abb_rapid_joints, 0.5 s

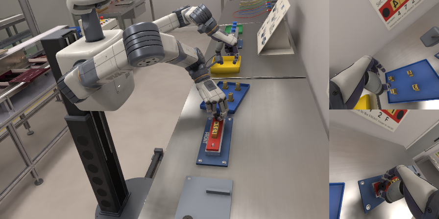R joints 118 14 -122 108 81 -86 137, 523 -83 58, 3 -1 -100, 69 -73 3, 20, tips 15 28 124, 23 63 125, 7 63 125, -10 43 56, -22 42 51. L joints 100 50 -83 116 68 -85 65, 541 177 161, 0 0 -100, -100 1 0, 22, tips 15 -21 124, 15 -73 125, 6 -43 74, -10 -40 66, -21 -39 60. Torso joints 653. Base. Camera 640 -942 612, -30 81 -51, 95 27 -14
T_ROB_R: MoveAbsJ [118.2,14.1,-122.1,108.1,81.1,-85.8,136.6], vmax, fine, tool0;
T_ROB_R: g_MoveTo 19.8;
T_ROB_R: Set_thumb [14.8,28.4,123.9];
T_ROB_R: Set_index [23.5,63.0,125.1];
T_ROB_R: Set_middle [6.8,63.4,125.4];
T_ROB_R: Set_ring [-9.8,43.4,55.6];
T_ROB_R: Set_little [-22.0,41.6,51.0];
T_ROB_L: MoveAbsJ [100.0,50.4,-83.1,116.4,68.3,-85.0,65.4], vmax, fine, tool0;
T_ROB_L: g_MoveTo 22.0;
T_ROB_L: Set_thumb [14.8,-21.0,124.4];
T_ROB_L: Set_index [15.0,-73.0,125.4];
T_ROB_L: Set_middle [5.9,-43.1,73.5];
T_ROB_L: Set_ring [-9.8,-40.0,65.9];
T_ROB_L: Set_little [-21.0,-39.2,59.5];
Set_torso [652.6];
Set_base [0.0,0.0,0.0];

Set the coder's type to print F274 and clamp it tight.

T_ROB_R: MoveAbsJ [115.5,12.6,-119.4,104.0,84.9,-92.2,142.1], vmax, fine, tool0;
T_ROB_R: g_MoveTo 5.2;
T_ROB_R: Set_thumb [16.5,34.9,122.4];
T_ROB_R: Set_index [23.5,60.6,124.1];
T_ROB_R: Set_middle [6.3,59.0,124.0];
T_ROB_R: Set_ring [-9.9,43.6,55.5];
T_ROB_R: Set_little [-21.5,41.0,51.9];
T_ROB_L: MoveAbsJ [100.0,50.5,-83.1,116.4,68.4,-85.0,65.4], vmax, fine, tool0;
T_ROB_L: g_MoveTo 21.7;
T_ROB_L: Set_thumb [14.8,-20.4,124.4];
T_ROB_L: Set_index [14.7,-73.1,125.4];
T_ROB_L: Set_middle [6.3,-43.0,73.2];
T_ROB_L: Set_ring [-9.8,-40.0,65.7];
T_ROB_L: Set_little [-21.6,-39.3,59.0];
Set_base [0.0,0.1,0.0];
